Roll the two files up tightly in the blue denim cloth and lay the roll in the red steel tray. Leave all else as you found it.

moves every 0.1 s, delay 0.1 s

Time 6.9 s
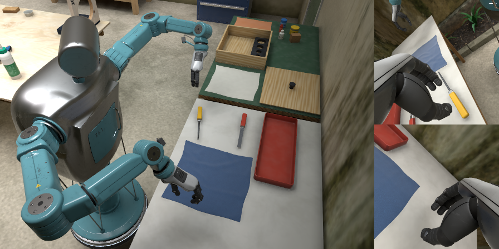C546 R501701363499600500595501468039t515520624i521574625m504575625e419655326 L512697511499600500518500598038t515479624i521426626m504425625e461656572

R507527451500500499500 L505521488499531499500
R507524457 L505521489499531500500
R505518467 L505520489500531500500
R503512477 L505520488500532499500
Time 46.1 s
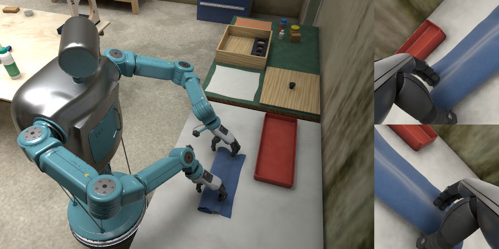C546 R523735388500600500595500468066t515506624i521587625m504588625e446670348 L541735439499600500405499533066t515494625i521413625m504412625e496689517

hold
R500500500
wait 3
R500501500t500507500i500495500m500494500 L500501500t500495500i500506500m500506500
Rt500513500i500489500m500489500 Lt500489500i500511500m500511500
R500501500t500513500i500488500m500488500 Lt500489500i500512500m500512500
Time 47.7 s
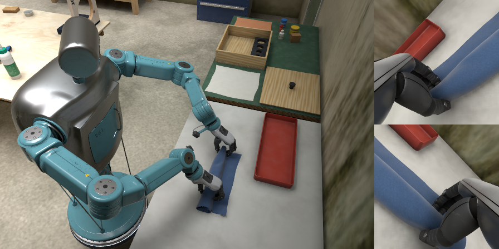C546 R523735388500600500595500468038t516517625i521571626m504570626e446671348 L541735438500600500405500533021t515472625i521435626m504438625e496689517

Rm501494498 Lt501488497i500509498m500504499
Rt500508498i500494499m501496499 Lt501487497i500509498m500504499
hold
Rt501508498 Lm500502499
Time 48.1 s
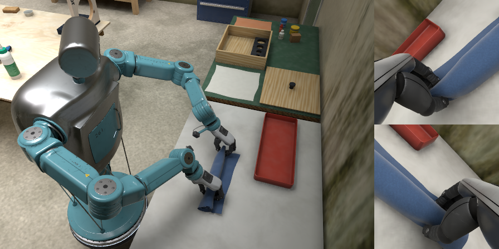C546 R523735388500600500595500468024t515527624i521564625m504567625e446671348 L541735438499600500405500533007t516464623i521442625m504442625e496689517

Rt501509498m500495498
Lt500498500m500501500
Ri499494498 Lt500499500i500501500
Rm500495499 Lt500500501
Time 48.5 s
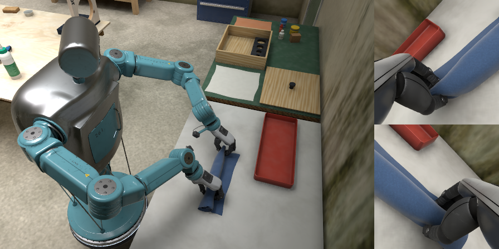C546 R523735388500600500595500468023t515526624i522564625m504566625e446671348 L541735438499600500405500533005t516463623i521443625m504443624e496689517

Lt500501500
R500499499 L501499500i500501500
R501490499 L502490500t500501500
R503479499 L503479499
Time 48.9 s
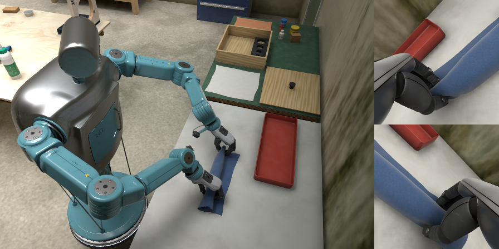C546 R523735388500600500595500468023t515526624i521564625m504566626e446671348 L541735438499600500405500533006t516464624i521443625m504443625e496689517

R507471498 L506472498
R509470497 L509471497i500499500
R510474497 L509474496
R509479497 L508479496
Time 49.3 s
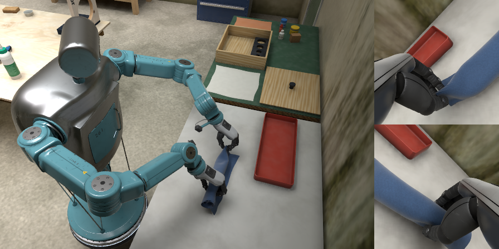C546 R526724387500600500595500468023t515526624i521564625m504565626e446664348 L544724438499600500405500533007t516465624i521443625m504443624e498683515

R505487498 L505489498t499502501i500497501m500496501
L502496500
Li500498500
hold
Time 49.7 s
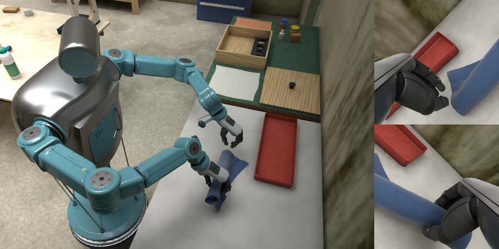C546 R528719386500600500595500468023t515526624i521564625m504565625e447663349 L545719437499600500405499533011t515467625i521440626m504441625e498682514

hold
L500500500
hold
Lt500503500i500496500m500496500
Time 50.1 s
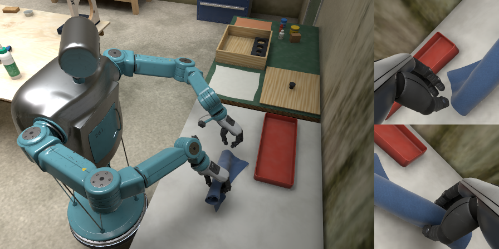C546 R528719386500600500595500468023t515526624i521564625m504565625e447663349 L545719437499600500405500533012t515467625i521440625m504440625e498682514

L499501499498500501500t500509500i500491500m500491500
L498501498496501501500t500514500i500486500m500486500
L498502498496501501500t500517500i500484500m500483500
L499501499496500501500t500517500i500484500m500484500
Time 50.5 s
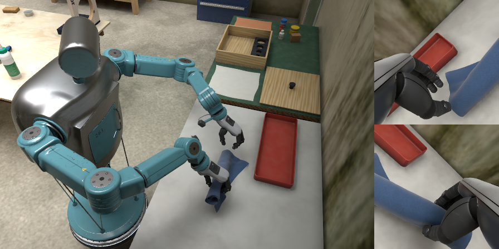C546 R528719386500600500595500468023t515526624i521564625m504565625e447663349 L545720436498600496406500533040t515480625i521425625m504425626e498683515

L498502498495500502500
L498502498494501502500
L497503498494501502500
L497502497494501502500
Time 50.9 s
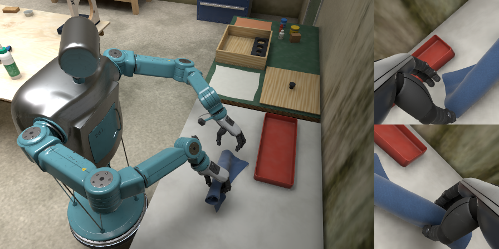C546 R528719386500600500595500468023t515526624i521564625m504565625e447663349 L544721435495599488406500534061t515492625i522415625m504415625e497685517

L498502497494501502500
L498502498495501502500
L498502498496501501500
L499501498497500501500
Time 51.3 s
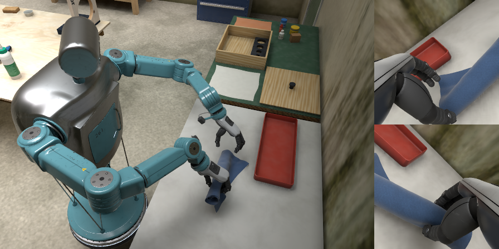C546 R528719386500600500595500468023t515526624i521564625m504565625e447663349 L543721434493598481407500536062t515492625i522415625m504415625e496687519

L499502499497500501500
L499504498497500501500
L498511497
L498518496
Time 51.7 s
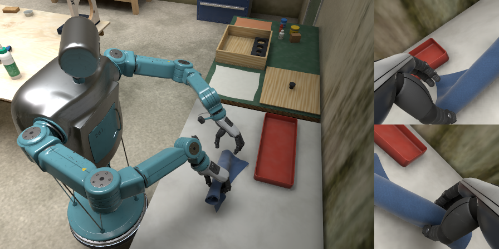C546 R528719386500600500595500468023t515526624i521564625m504565625e447663349 L542723433492597477407500535062t515492625i522415625m504415625e496688520

L498522495
L498521495
L498519495
L499515497
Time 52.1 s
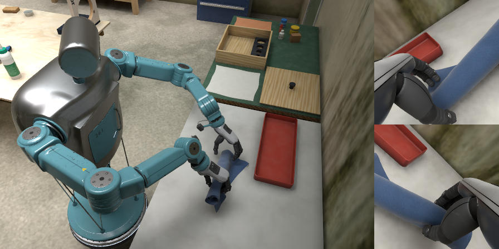C546 R528719386500600500595500468023t515526624i521564625m504565625e447663349 L542731431491597477407500536062t515492625i522415625m504415625e495692518

L499508499
hold
L500500500
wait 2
Lt500496500i500506500m500506500
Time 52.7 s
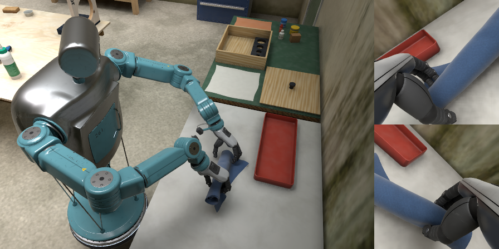C546 R528719386500600500595500468023t515526624i521564625m504565625e447663349 L541734430492597477407500535062t515492625i522415625m504415625e494694518

Lt500491500i500512500m500511500
Lt500490500i500512500m500512500
Lt500490500i500512500m500512500
Lt500490500i500512500m500512500
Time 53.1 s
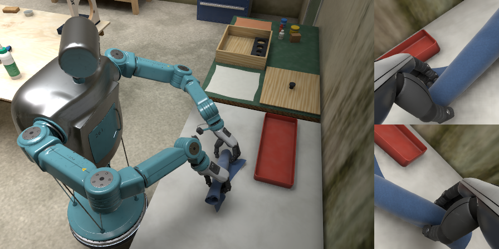C546 R528719386500600500595500468023t515526624i521564625m504565625e447663349 L541734430492597477407500535042t515483625i522426625m504426626e494694518

Lt500489500i500512500m500512500
Lt500488500i500506500m500506500
Lt500497499m500501499
Lt501492498i499508498m500504499
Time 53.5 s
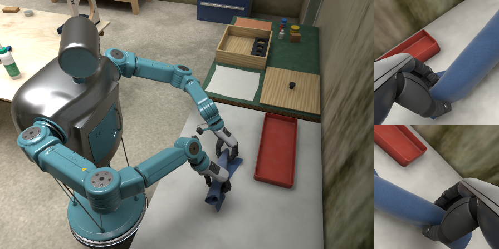C546 R528719386500600500595500468023t515526624i521564625m504565626e447663349 L541734430492597477406500535023t515474626i522435626m504437626e494694518

Lt501487496i499512497m500506498
Lt501485497i499512497m500506499
hold
Lt501486497
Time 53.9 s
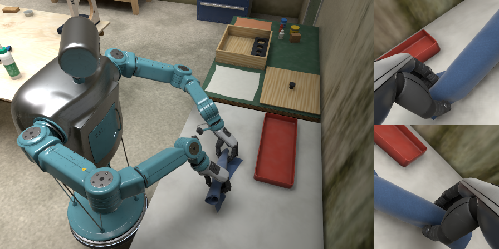C546 R528719386500600500595500468023t516526624i521564625m504565626e447663349 L541734430492597477406500535021t515474625i521436626m504440626e494694518

Lm500504498
Lm500505498
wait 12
L501490501504500499500
L502480502508499497500
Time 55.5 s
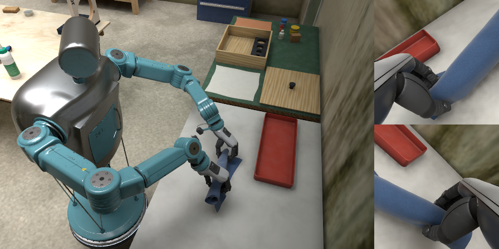C546 R528719386500600500595500468023t516526624i521564625m504565626e447663349 L542733431492598479406500535015t515471624i521439626m504443624e495693517

L503473502511498496500t501489497i499509497e509478488
L503472501512498496500e509476485
L504474500511499496500t500498500i500502500
L503480499509499497500t500499500i500501500
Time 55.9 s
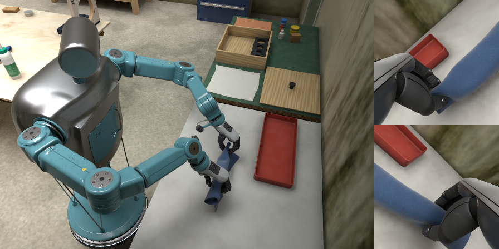C546 R528719386500600500595500468023t516526624i521564625m504565625e447663349 L543722432498600495406500533003t515463623i520445624m504444624e498685512

L502488499506499498500t501500500
Li500501500m500501501
Lt500501501i500500501m500500501
Lt500501501
